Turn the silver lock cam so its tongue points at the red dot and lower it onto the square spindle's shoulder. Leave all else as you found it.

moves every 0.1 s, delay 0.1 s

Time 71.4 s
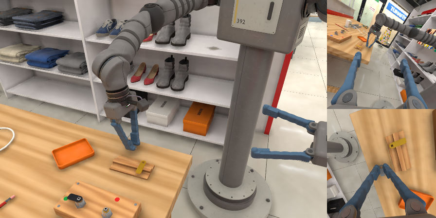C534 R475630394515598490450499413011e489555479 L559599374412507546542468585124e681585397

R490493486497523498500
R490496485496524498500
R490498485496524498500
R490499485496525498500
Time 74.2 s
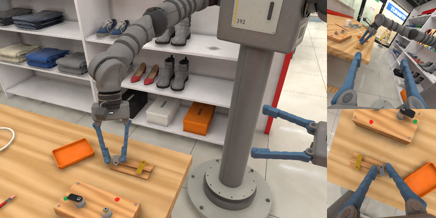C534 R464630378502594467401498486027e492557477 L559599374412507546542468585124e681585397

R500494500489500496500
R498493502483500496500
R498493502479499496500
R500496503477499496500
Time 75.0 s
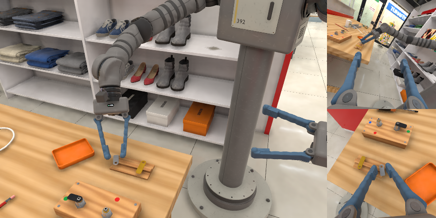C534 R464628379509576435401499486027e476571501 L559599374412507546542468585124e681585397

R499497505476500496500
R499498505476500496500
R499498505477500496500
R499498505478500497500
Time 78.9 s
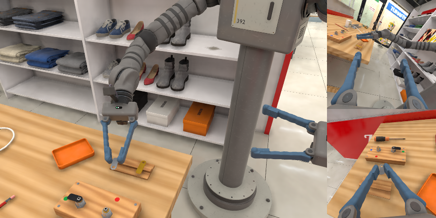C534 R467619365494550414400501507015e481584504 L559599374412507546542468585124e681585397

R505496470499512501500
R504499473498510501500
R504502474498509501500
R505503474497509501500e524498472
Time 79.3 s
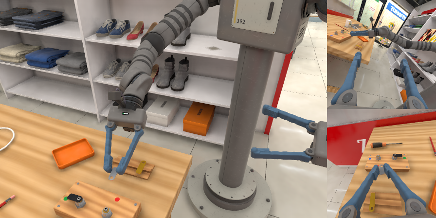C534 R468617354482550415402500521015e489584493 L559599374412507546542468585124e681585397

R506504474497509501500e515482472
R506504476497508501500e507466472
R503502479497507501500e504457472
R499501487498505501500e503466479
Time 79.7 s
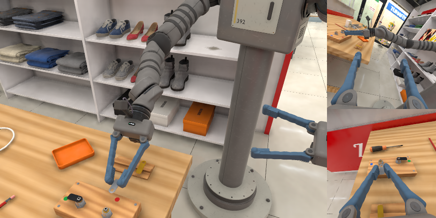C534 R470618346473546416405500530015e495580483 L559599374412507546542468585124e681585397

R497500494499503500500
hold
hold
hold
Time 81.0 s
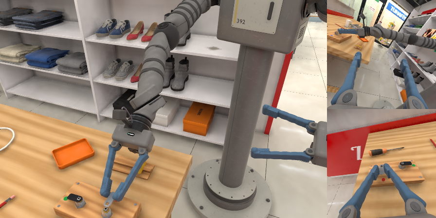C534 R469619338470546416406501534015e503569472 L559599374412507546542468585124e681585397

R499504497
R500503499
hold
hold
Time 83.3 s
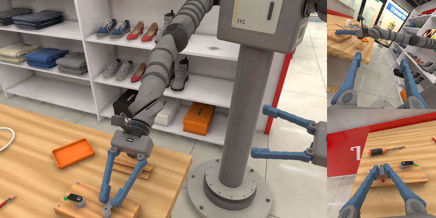C534 R468622336470545416406501534015e510570468 L559599374412507546542468585124e681585397

hold
R500501500500500500517
hold
hold
hold
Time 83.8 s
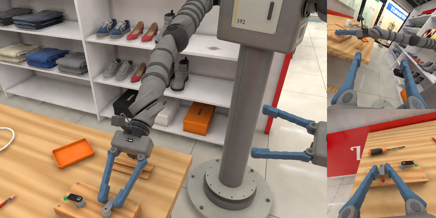C534 R468623336470545416406501534031e510570468 L559599374412507546542468585124e681585397

hold
hold
R501496502
R502490506
R504483511502500500540
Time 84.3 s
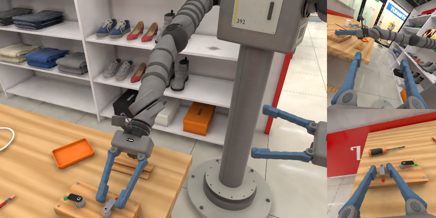C534 R468622337470545416406501534032e509570469 L559599374412507546542468585124e681585397

R506478517505500499540
R509474523510500497540e457473522
R512474529514500495540e461463519
R514474534518501493540
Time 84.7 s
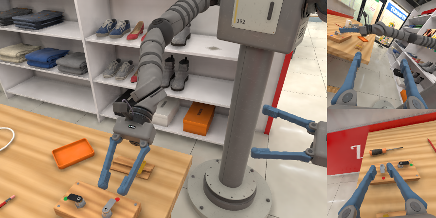C534 R470615342470550419406500535043e497567476 L559599374412507546542468585124e681585397

R515475537520501492525
R515477535520501492500
R513480529518500493500
R510485521513500495500
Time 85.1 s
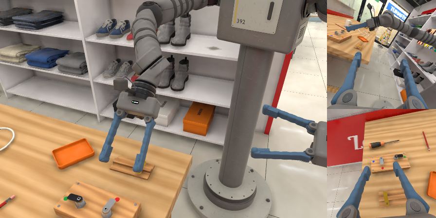C534 R474606353473567431407500536080e487553480 L559599374412507546542468585124e681585397

R506492512508499497500
R503497506
hold
hold
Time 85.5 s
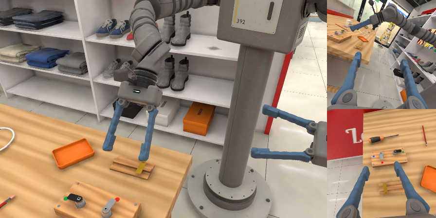C534 R476604357476574437407500536080e486547481 L559599374412507546542468585124e681585397

hold
hold
hold
hold
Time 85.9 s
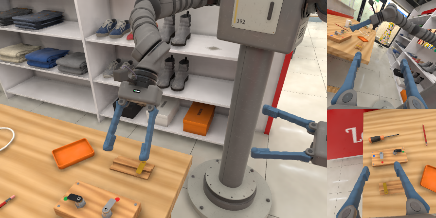C534 R476604357476574437407500536080e486547481 L559599374412507546542468585124e681585397

hold
hold
hold
hold
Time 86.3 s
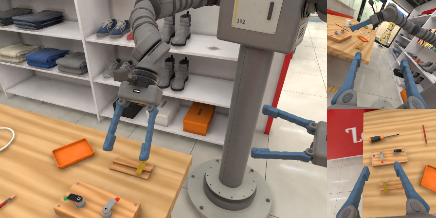C534 R476604357476574437407500536080e486547481 L559599374412507546542468585124e681585397

done
